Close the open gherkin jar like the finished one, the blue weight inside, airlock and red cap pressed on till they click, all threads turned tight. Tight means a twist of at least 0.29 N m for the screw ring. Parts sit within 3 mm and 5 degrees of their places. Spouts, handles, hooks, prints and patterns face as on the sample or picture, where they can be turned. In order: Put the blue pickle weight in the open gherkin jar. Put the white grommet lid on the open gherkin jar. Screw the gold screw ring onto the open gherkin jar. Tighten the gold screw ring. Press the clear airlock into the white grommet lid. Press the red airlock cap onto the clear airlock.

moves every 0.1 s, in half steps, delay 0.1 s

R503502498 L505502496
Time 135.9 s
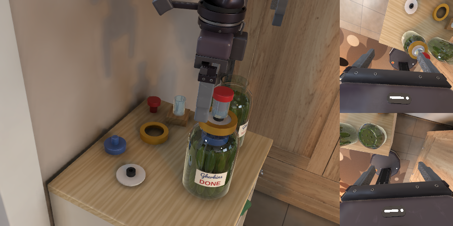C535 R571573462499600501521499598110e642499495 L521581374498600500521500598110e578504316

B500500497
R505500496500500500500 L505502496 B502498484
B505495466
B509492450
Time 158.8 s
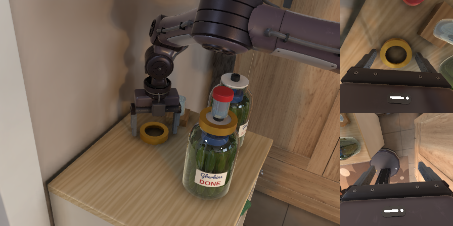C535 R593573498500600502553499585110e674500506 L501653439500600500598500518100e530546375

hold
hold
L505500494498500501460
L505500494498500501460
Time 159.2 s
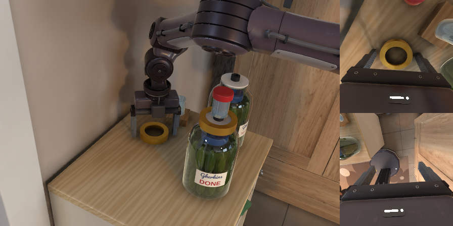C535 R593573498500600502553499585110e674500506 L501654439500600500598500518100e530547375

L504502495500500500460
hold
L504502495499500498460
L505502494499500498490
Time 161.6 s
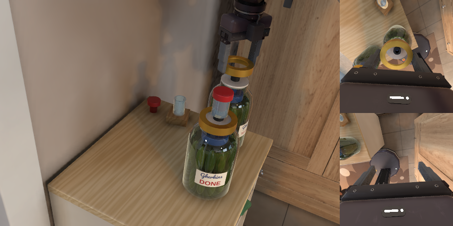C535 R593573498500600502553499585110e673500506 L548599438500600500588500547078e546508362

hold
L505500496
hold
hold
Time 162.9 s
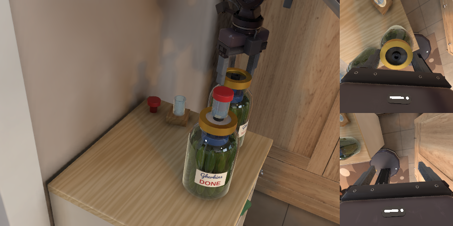C535 R593573498500600502553499585110e674500506 L548607438500600500588500547078e543512365

hold
hold
L505508496500524500500
L505508496500552500500e505498526
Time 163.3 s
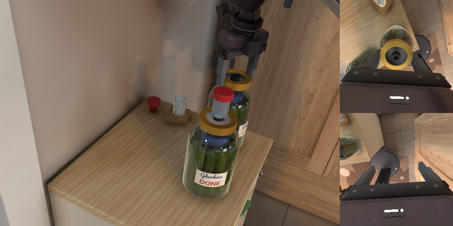C535 R593573498500600502553499585110e673500506 L548607438500600500588500547078e543512365

L505510496500580500500e509492528
L505510496500602500500e509492528
L505510496500612500500e511492530
L505510496500616500500e513490530
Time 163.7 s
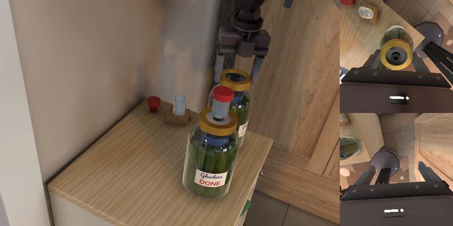C535 R593573498500600502553499585110e673500506 L548608438500600500600500493078e546509365

L503510498500616500500e513490533
L503510498500616500500e513490533
L503510498500616500500e513492533
L503510498500614500500e499506528
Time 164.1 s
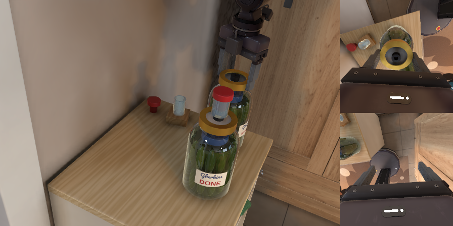C535 R593573498500600502553499585110e673500506 L548608438500600500559500419078e550504366

L503510498500614500500e495510529
L503510498500616500500e489514529
L503510498500616500500e492510529
L503510498500614500500e488514527
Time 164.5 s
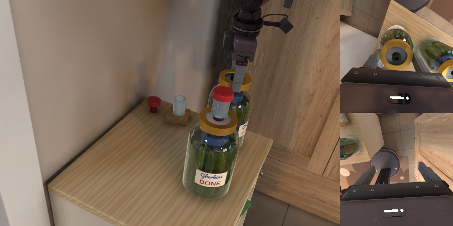C535 R593573498500600502553499585110e673500506 L548608438500600500477500403078e552503366

L503510498500614500500e488514527
L503510498500616500500e485516527
L503510498500616500500e491512527
L503510498500614500500e491514527
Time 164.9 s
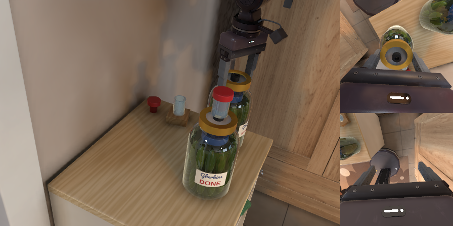C535 R593573498500600502553499585110e673500506 L548608438500600500411500454078e551503366

L504510499500614500500e492512529
L504510499500616500500e488514527
L504510499500616500500e492512529
L504510499500616500500e488514527
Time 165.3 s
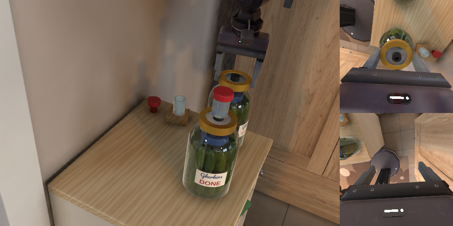C535 R593573498500600502553499585110e673500506 L548608438500600500407500537078e552502367

L504510499500616500500e485516527
L504510499500614500500e488516527
L504510499500614500500
L504510499500610500500
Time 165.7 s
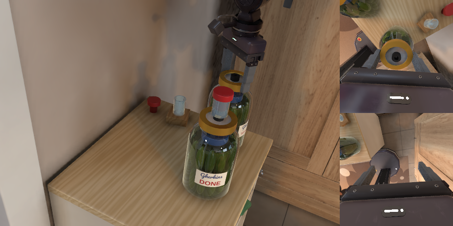C535 R593573498500600502553499585110e673500506 L548608438500600500468500595078e552503367

L504510499500588500500
L504510499500558500514
L506506498500530500500
L505502496
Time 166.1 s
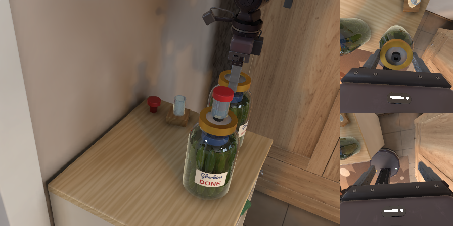C535 R593573498500600502553499585110e673500506 L548608438500600500533500594078e555500368

hold
hold
hold
hold
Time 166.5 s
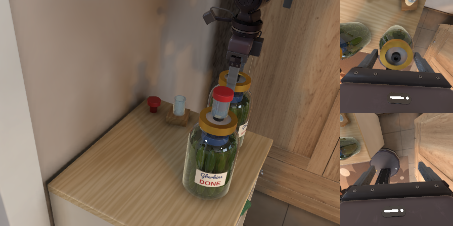C535 R593573498500600502553499585110e674500506 L548609438500600500536500593092e555500368

L503500498
hold
hold
L503502498500478500500
L503502498500452500500
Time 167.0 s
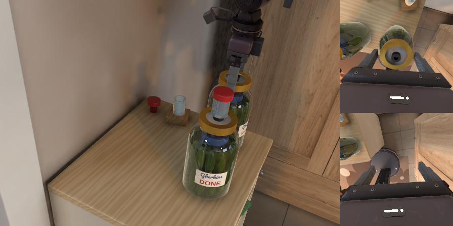C535 R593573498500600502553499585110e674500506 L548608438500600500534500594092e555500367

L504502499502424499500
L503500498502404499500
L505502496500396500500e473528521
L505502496500394500500
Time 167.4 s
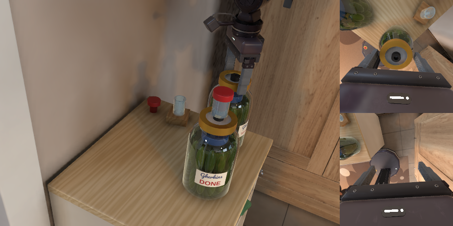C535 R593573498500600502553499585110e674500506 L548608438500600500473500596092e551503366

L504500499500392500500
L503500498500392500500
L503502498500394500500e478528520
L505502496502394499500
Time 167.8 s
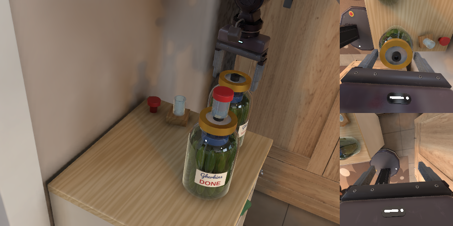C535 R593573498500600502553499585110e674500506 L548608438500600500412500547092e547508366

L506502498502392499500
L505502496500392500500
L503502498500394500500e483526524
L503500498500394500500
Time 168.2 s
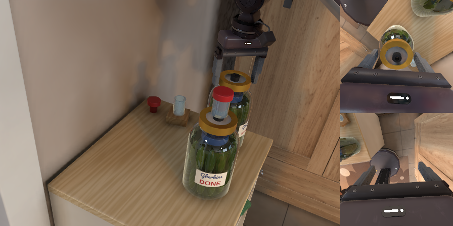C535 R593573498500600502553499585110e674500506 L548609438500600500405500468092e543513365

L503500498500392500500
L505502496500392500500e484526522
L503502498500394500500
L504500499500394500500e497508522
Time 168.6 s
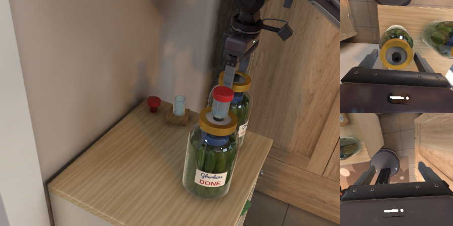C535 R593573498500600502553499585110e674500506 L548608438500600500468500405092e539517365

L506502498500392500500e500504523
L505500496500394500500e496510521
L505500496502394499500e499504518
L503502498502398499500
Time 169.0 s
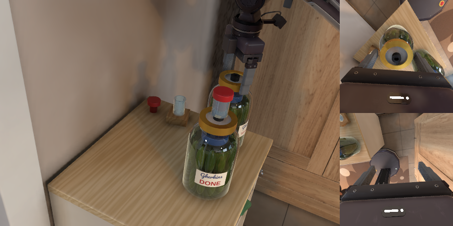C535 R593573498500600502553499585110e674500506 L548609438500600500546500411092e540516364

L503500498500420500500
L503500498499446498460
L504502499499472498460
L506502498500488500460e499504521
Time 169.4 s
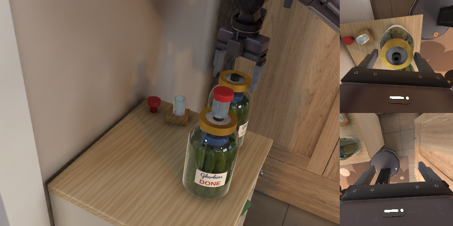C535 R593573498500600502553499585110e674500506 L548608438500600500579500439092e539518365

hold
L503500498500500500460
L503500498500500500490
L503500498500500500490
L503500498500500500490
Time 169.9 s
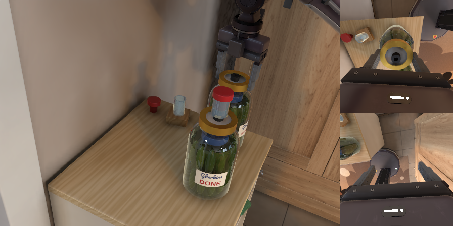C535 R593573498500600502553499585110e674500506 L548609438500600500581500442077e539518365

hold
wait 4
L503504498500524500500
L503506498500550500500
L503510498500576500500
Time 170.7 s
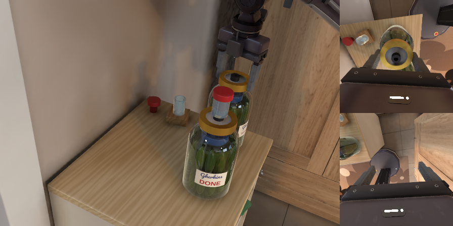C535 R593573498500600502553499585110e674500506 L548609438500600500573500432077e539518365

L503512498500598500500e506494524
L503516498500608500500e508492524
L503518498500608500500e507494525
L503520498500608500500e505496526
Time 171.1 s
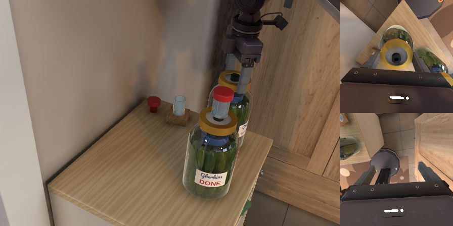C535 R593573498500600502552499585110e673500506 L548609438500600500510500401077e542514365

L503520498500610500500e507494528
L503520498500610500500e507494528
L503520498500610500500e508496529
L503520498500610500500e508496529
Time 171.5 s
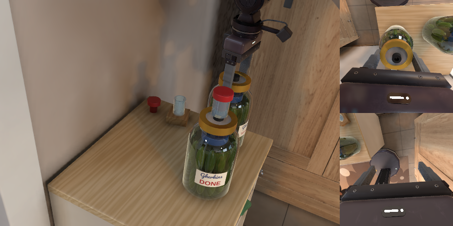C535 R593573498500600502553499585110e673500506 L548609438500600500434500425077e545510366

L503520498500608500500e509494531
L503518498500608500500e509494534
L503518498500610500500e509496534
L503518498500610500500e500506533
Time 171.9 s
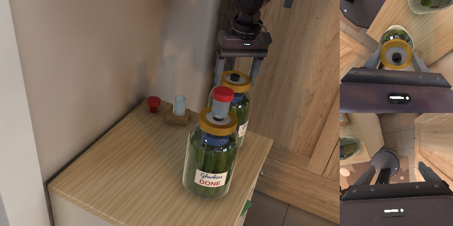C535 R593573498500600502553499585110e673500506 L548609438500600500400500496077e549505366

L504518499500610500500e493512531
L504518499500610500500e488516530
L504518499500608500500e488516530
L504518499500602500500e495512532
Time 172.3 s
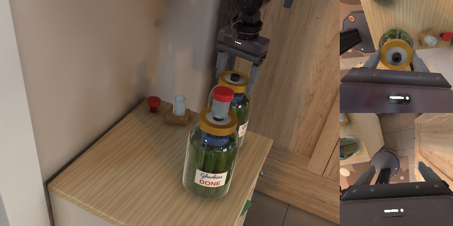C535 R593573498500600502553499585110e673500506 L548609438500600500436500577077e551503367

L504518499500592500500e488518530
L503518498500570500500e484520528
L503518498500550500500e489516531
L503518498500540500500
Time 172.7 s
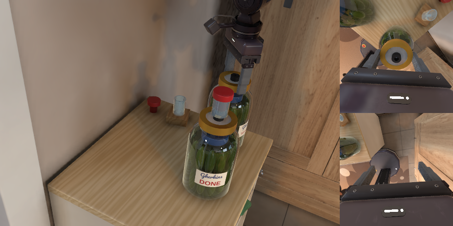C535 R593573498500600502553499585110e673500506 L548609438500600500481500598077e551503367

L504518499500538500500
R502504499500500500500 L500502497500496500500
hold
hold
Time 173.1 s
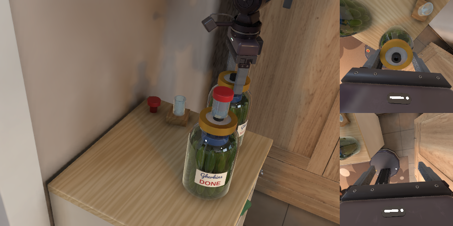C535 R593574498500600502553499585110e673500506 L547609438500600500490500600077e551503367

hold
hold
L505502496500500500515
hold
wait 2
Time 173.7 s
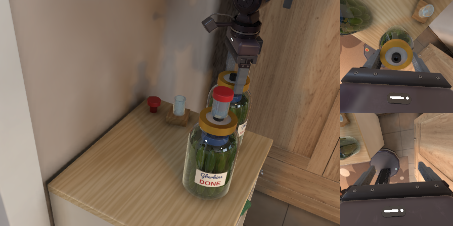C535 R593574498500600502552499585110e674500506 L547609439500600500490500599077e551503367

hold
hold
L503500498
L503488498
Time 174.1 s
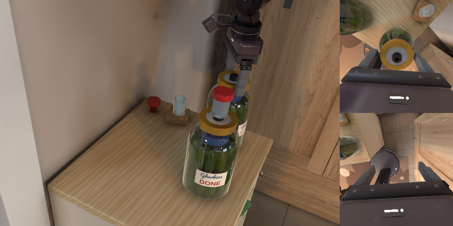C535 R593574498500600502552499585110e674500506 L548609438500600500490500599092e551503367

L503474498
L503460498500498500500
L502454499
L486466511500490500500
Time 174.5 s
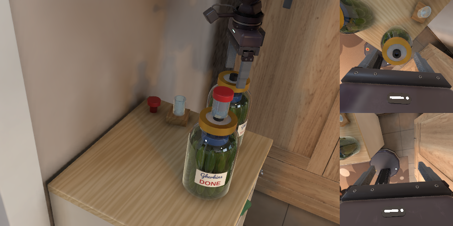C535 R593574498500600502552499585110e674500506 L547603438500600500489500599092e553501365

L462484527499478498464
L441496541499454498500
L427502549500430500500
L425514551500418500500
